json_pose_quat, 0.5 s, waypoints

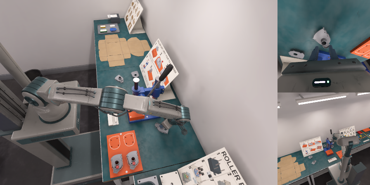R 662 -147 64, -18 30 -94, -86 -50 1, 34. Camera 398 -526 888, 16 62 -77, 98 -22 2
{"arm": {"position": [0.662, -0.147, 0.064], "rotation": [0.085, -0.853, 0.492, 0.154], "gripper": 0.034}}

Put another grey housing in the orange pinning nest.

{"arm": {"position": [0.660, -0.144, 0.049], "rotation": [0.087, -0.853, 0.492, 0.152]}}
